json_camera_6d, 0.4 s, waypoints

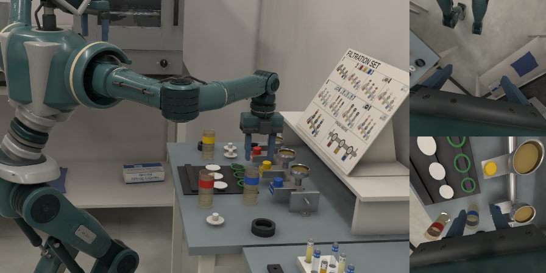R 151 53 1400, -4 94 33, 99 -1 15, 52. L -389 -358 1771, -5 94 33, -72 -27 64, 110. Base. Camera 1391, 5 -94 -33
{"right": {"position": [0.151, 0.053, 1.400], "rotation": [-0.149, -0.329, 0.932, 0.988, -0.008, 0.155], "gripper": 0.052}, "left": {"position": [-0.389, -0.358, 1.771], "rotation": [-0.691, 0.207, -0.693, -0.721, -0.265, 0.640], "gripper": 0.110}, "base": [0.000, 0.000, 0.000]}

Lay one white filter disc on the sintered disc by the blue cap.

{"right": {"position": [0.045, 0.103, 1.445], "rotation": [-0.148, -0.335, 0.931, 0.988, -0.001, 0.157], "gripper": 0.052}, "left": {"position": [-0.388, -0.358, 1.771], "rotation": [-0.691, 0.207, -0.693, -0.721, -0.265, 0.640], "gripper": 0.110}, "base": [0.000, 0.000, 0.000]}
